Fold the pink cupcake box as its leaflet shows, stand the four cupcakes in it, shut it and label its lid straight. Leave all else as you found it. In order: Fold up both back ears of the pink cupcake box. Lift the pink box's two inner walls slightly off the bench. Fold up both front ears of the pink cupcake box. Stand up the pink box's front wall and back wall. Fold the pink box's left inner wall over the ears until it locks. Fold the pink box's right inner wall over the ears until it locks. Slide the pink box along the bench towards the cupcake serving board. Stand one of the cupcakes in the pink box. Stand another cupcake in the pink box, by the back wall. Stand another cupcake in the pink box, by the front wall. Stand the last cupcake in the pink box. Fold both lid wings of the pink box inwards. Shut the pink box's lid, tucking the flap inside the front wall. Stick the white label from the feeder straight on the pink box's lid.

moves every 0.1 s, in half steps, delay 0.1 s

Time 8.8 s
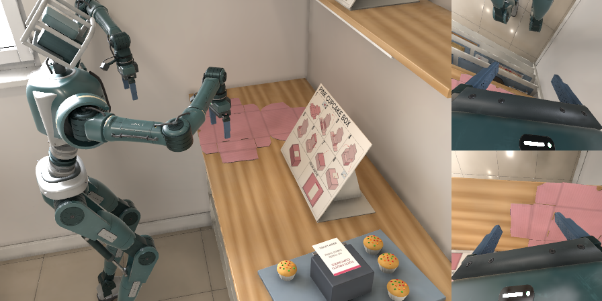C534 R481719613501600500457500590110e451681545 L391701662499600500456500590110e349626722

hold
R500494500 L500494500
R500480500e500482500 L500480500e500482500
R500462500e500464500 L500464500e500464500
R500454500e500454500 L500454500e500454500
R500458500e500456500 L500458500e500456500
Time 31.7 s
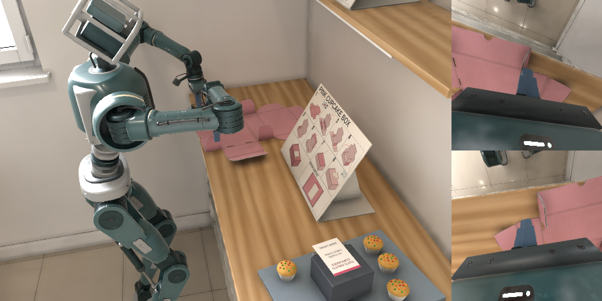C534 R477728612499600506472494596000e491661536 L455729678502600494472506596000e396656725

R501498497
hold
hold
hold
R501502502
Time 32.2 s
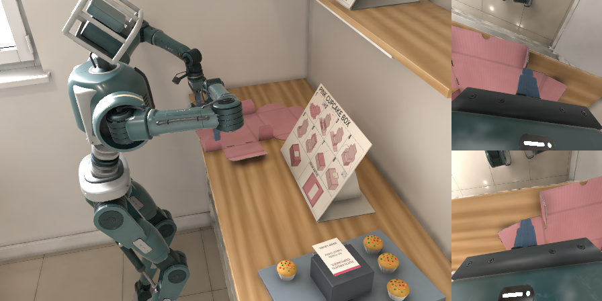C534 R477727612498600505473495596000e491661536 L455729678501600495472505596000e396656725

hold
hold
hold
R529498511498528501540 L504494461496476495540
R559498520496558499540 L508488422492450488540
R574496526496572499540 L512486401491438484540
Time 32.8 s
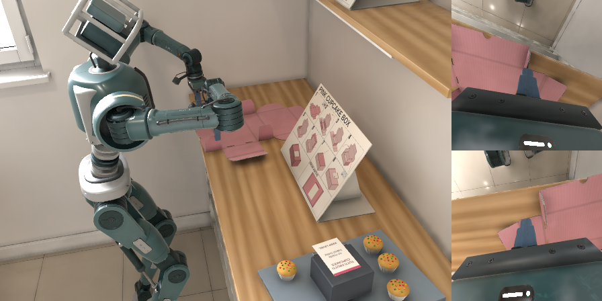C534 R481727613499600504486495599006e491661538 L456728673505600494461507592006e399656724

R574496526498572501540 L511486399491434484534e560480478
R572496527498572501540 L507490401491434484500e573478467
R573496524496572499540 L504496404491434484500e582486460
R574498526496572499540 L498508406491434484500e592498453
R574500526497572499538 L491520410488432483500e598510440
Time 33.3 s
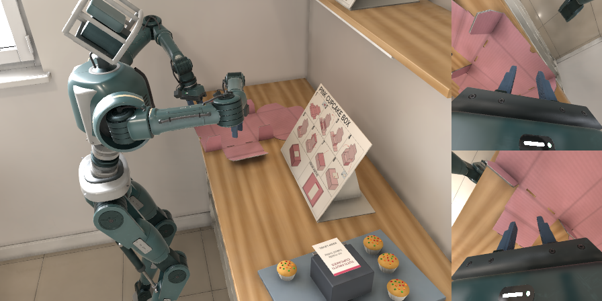C534 R499726619500600502544499590046e491661544 L458726649521598495422520559044e414652718

R576514525497570499500 L484532415488434483500
R580528526497570499500 L481542416491432484500
R581550528500566500500 L479546418491432484500
R575564534499558498500 L483548423491436484500
R544550549499540498500 L493548441491448486500
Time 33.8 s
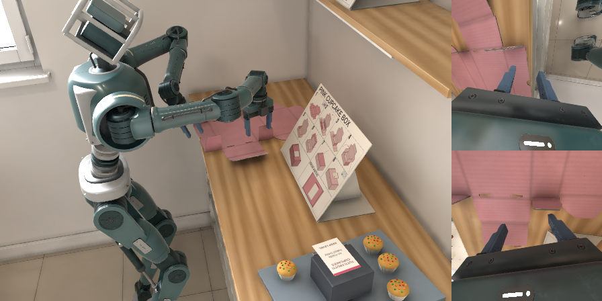C534 R519732626499600500589501545084e489666558 L454734626536593504407536504044e442661696

R514528561501520497500 L502546461494462489500
R500510544501506497500 L504528482496480495500
L502510493
hold
L500500500500500500500
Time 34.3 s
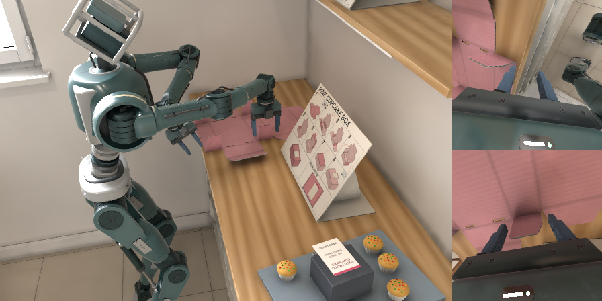C534 R525739636500600500596500527084e483673575 L453743617540591511413542476044e451673681

hold
R496500501 L503500501
R486500496 L518500503
R476500491 L533498504
R476494491 L531492504
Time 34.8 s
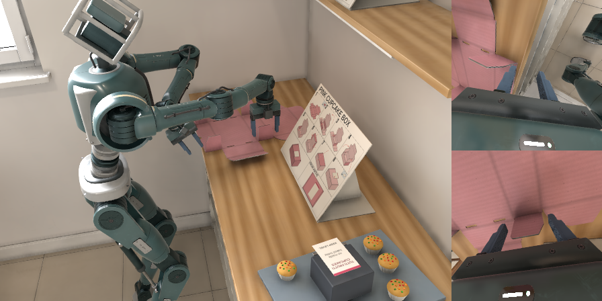C534 R523739636500600500596500527084e484672573 L455743617540591511413542476044e451673681

R481488494 L522486503
R477482495 L528480508
R470478493 L537474509499498498500
R463476491 L544474513
R459480490 L549478513
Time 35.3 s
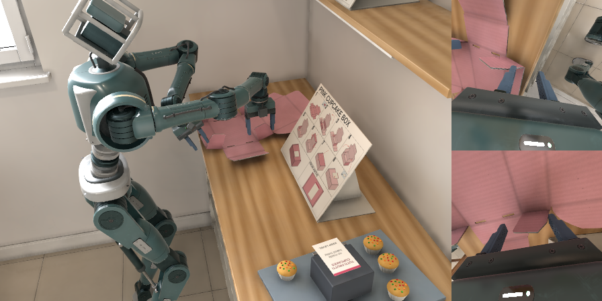C534 R519734634502600500596498527085e487668566 L461738618540591511412542476043e450668684

R459486490e506478479 L549486515
R461492490 L547492514
R466496492 L537500511
L521502508
R519504506 L482502496e503498495
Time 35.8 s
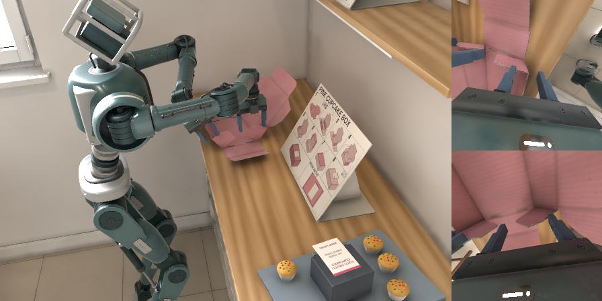C534 R510729632502600501596498527085e489663560 L472734621541590512413543475044e448665688

R554506516 L442502492502500499500e508498487
R556512517 L435512520507500483500e504504494
R545518508 L446526558511500465500
R534518480 L474534587512500454500
R527510455 L501534592512500454500
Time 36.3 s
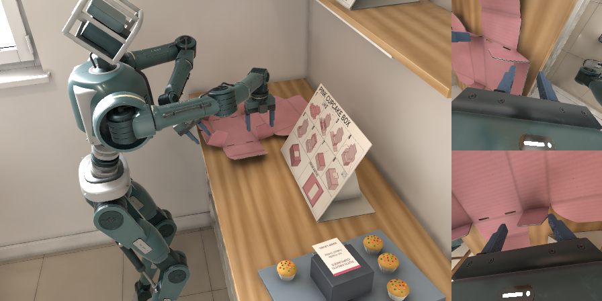C534 R521732634500600500596500527084e487667567 L460737628556582516421558478044e447667689

R516504461 L527526575510500467500
R505500484 L544518549506500481500
L533508525
L514502510
hold
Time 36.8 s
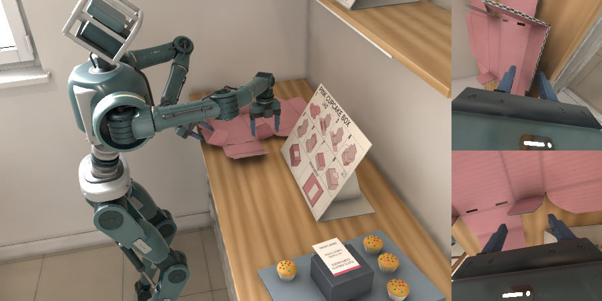C534 R524733628500600500596500527084e488667563 L466742642571567520436574482044e443668695

hold
hold
R501502502 L502500499500500500460
R503504501 L502500499500500500460
R503506503 L502500499500500500460
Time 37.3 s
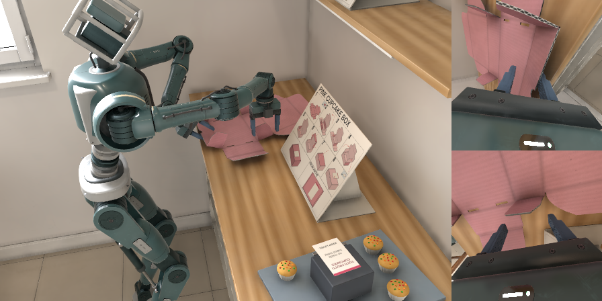C534 R524733628500600500596500527084e488667563 L466742642571567520435574482044e443668695

R503504503 L503498501500500500466
R503504503
R503504501
R503504501 L500500500499500503500
R503504501 L503500501497500509500
